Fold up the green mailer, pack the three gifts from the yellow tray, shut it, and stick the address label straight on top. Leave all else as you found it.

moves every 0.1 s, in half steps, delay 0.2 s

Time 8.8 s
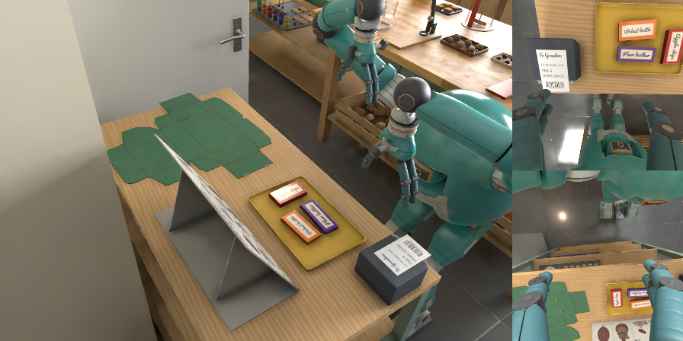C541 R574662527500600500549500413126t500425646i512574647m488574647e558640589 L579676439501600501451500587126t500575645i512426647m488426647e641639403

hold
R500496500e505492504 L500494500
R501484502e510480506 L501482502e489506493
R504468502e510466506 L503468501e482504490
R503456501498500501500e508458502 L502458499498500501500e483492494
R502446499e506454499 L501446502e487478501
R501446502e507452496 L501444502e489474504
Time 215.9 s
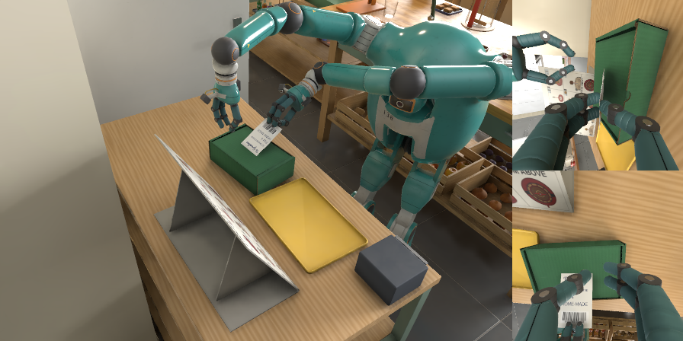C541 R480686512500600500434500575017t500482646i512516646m488516647e525629571 L515694525432542440532591528000t500509643i512497644m488498644e604647507

Li500519489
hold
hold
R502508499 L498504501
hold
L500504500
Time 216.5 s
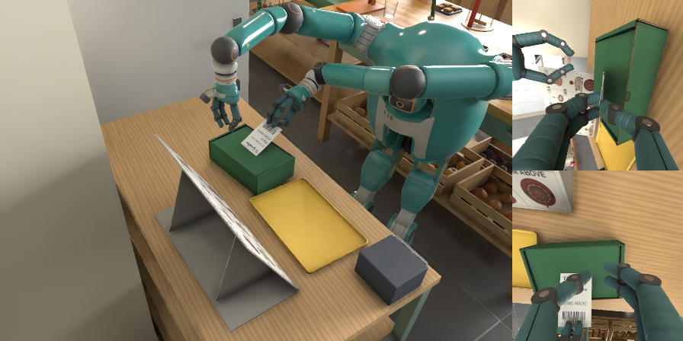C541 R480686512500600500434500575017t500482646i512516647m488516647e525629571 L515694525432542440532591528000t500509643i512498644m488499644e604647507

hold
hold
L489494490
L479484480
L470476473
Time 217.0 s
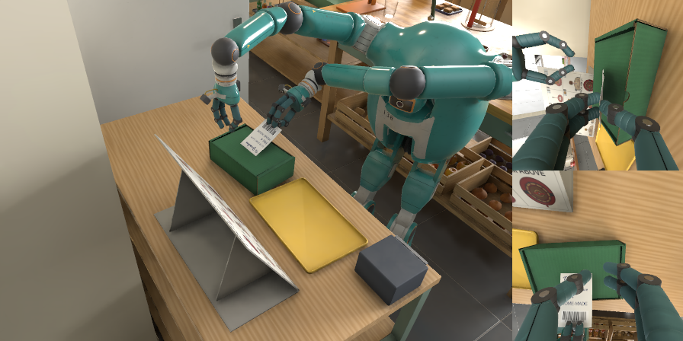C541 R480686512500600500434500575017t500482646i512516647m488516647e525630571 L515695524432542440532591528000t500509643i512498644m488499644e603648507

L463474468
L458484464
L459498466
L476520479
R501504497 L495534496
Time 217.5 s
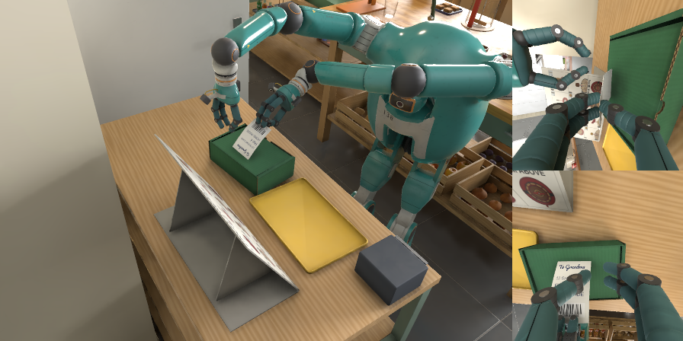C541 R480686512500600500434500575017t500482646i512516647m488516647e525630571 L505689516432542440532591528000t500509643i512498644m488499644e604646507

R512512488 L510540508
R522520478 L515538514
R534530466 L514532512
R538536459 L510522508
R536532463 L505512504
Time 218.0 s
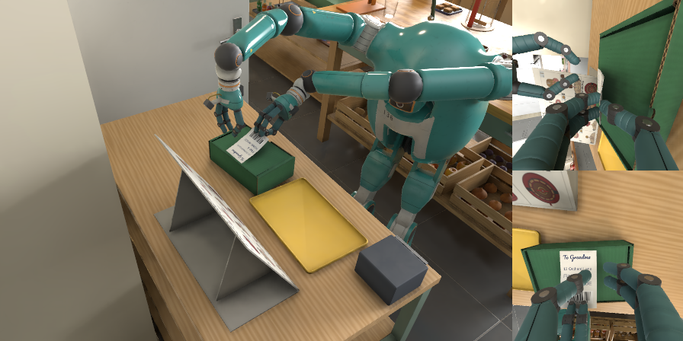C541 R483689509500600500434500575017t500482646i512516647m488516647e525630570 L506698516432542440532591528000t500509643i512498644m488499644e603651508

R528526472
R514514485
R506506494
hold
hold
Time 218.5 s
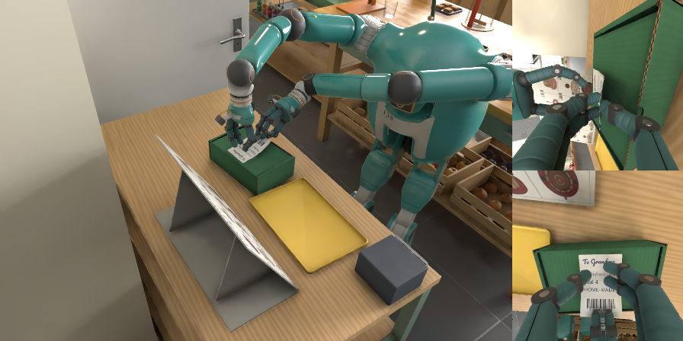C541 R490696501500600500434500575017t500482646i512516647m488516647e527633566 L507700517432542440532591528000t500509643i512498644m488499644e603652509

hold
hold
R498500501
R498498501 L500498500
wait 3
R500510500
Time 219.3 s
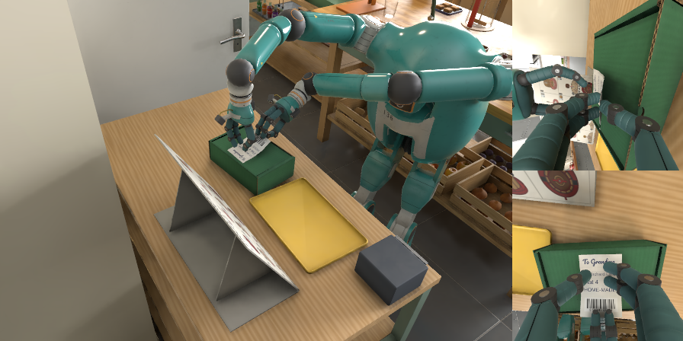C541 R490696501501600500434500575017t500482646i512516647m488516647e527633566 L507700517432542440532591528000t500509643i512498644m488499644e603652509

R497520499e503502498
R497528499
R500526500
R502528499
R500522500
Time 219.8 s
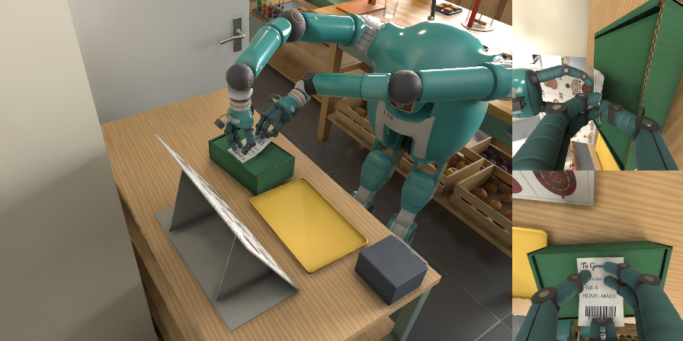C541 R490700501501600500434500575017t500482646i512516647m488516647e527633565 L507700517432542440532591528000t500509643i512498644m488499644e603652509

R500520500
R500526500 L500502500m500519488
R498528501 L500502500
hold
Ri500500501
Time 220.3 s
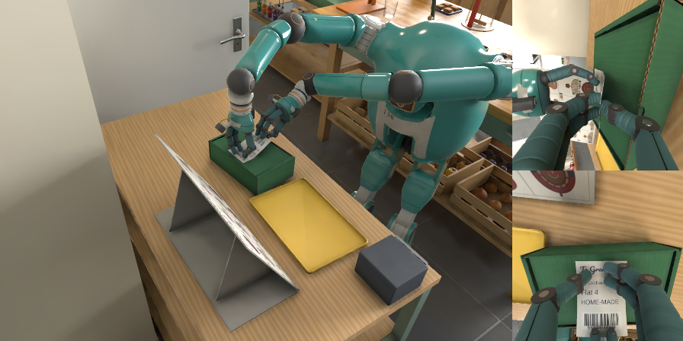C541 R490702501500600499434501575016t500483645i512516646m488516647e526635565 L507700517432542440532591528000t500510643i512498644m488498645e603652509

Rt500501500m500498499
Rt500504499i500497500m500495499 Lt500483491i500514493m500515492
R498532501t500508498i500494499m500493498 Lt500494498i500505498m500505498
R498536501t500509497i500493498m500493498 Lt500501500i500499500m500499500
R499538503 Lt500502500i500498500m500498500
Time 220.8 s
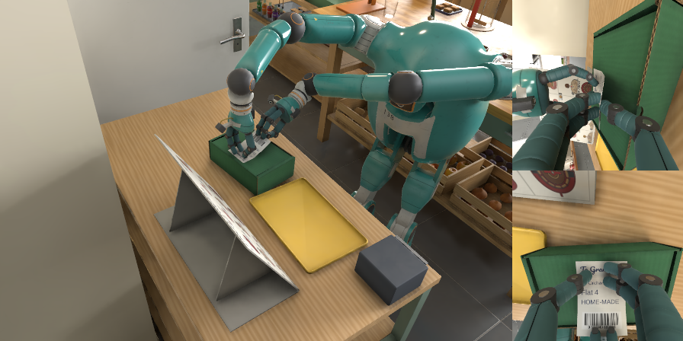C541 R490703501500600499434501575014t500484644i512516645m488514646e526635565 L507700517432542440532591528000t500510643i512498644m488498645e603653509

R498538504t500504499i500496500m500498499 Lt500503500i500497500m500497500
R499536503503500498500t500500501i500499502m500501501 L500498500t500503500i500496500m500496500
R501536502t500498502i500500502m500502502 L502496503e501502495
Rt500497502i500501502m500503502 L506494506t500501499
L511492510t500499498
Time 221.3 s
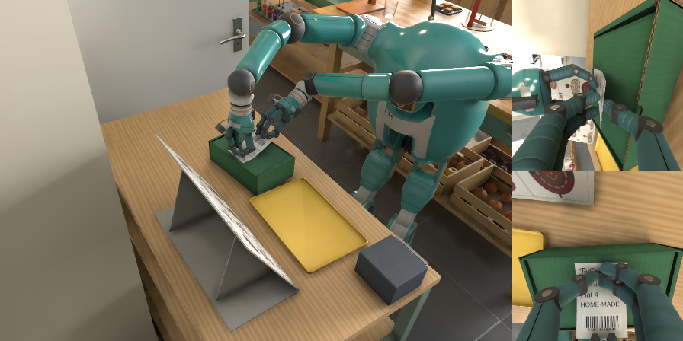C541 R490703501499600498435501576002t500491641i512512643m488509643e526635566 L507700517432542440532591528004t500516644i512495645m488495645e603652509

Rt500496503i500502503m500504502 L517486518t500497497
L523482528t500494496
L531478537
Rt500493504m500506503 L534476538t500492496
Ri500506504m500507504 L524482525t500492496
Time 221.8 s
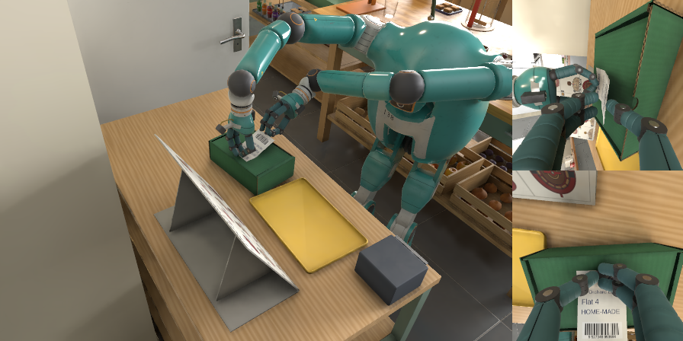C541 R490704500499600498435501576000t500493641i512509642m488507642e526635566 L511697520432542440531591528010t500520645i512493645m488493645e603651507

Rt500491504i500507504m500508503
L496502498
hold
Lt500501501
hold
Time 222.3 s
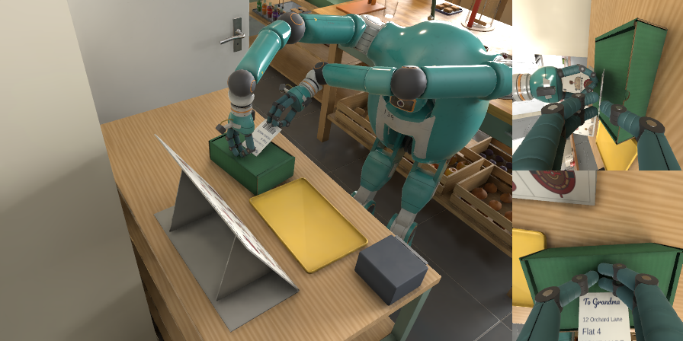C541 R490704500499600498435501576000t500493641i512508642m488508643e526635566 L516694525432542440532591528001t500511641i512493645m488493645e604648507

L495502499t500502502
L492502498t500502502
Lt500502501
Lt500502501
hold
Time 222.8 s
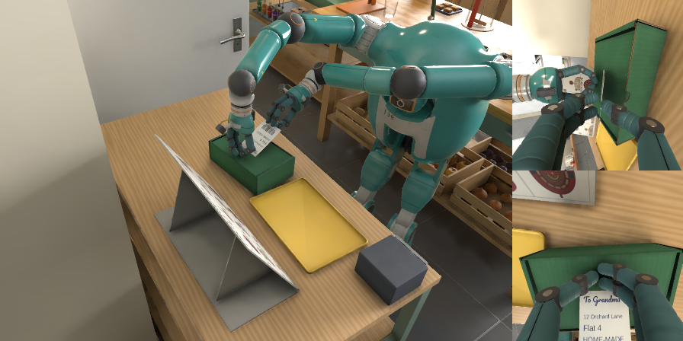C541 R490704500499600498435501576000t500493641i512508642m488508643e526635566 L515694525432542440532591528003t500513643i512493645m488493645e604648507

hold
Lt500501500
R499528505 Lt500505503i500501502m500502502
R500512504
R499492505 L496502498t500504502i500502501
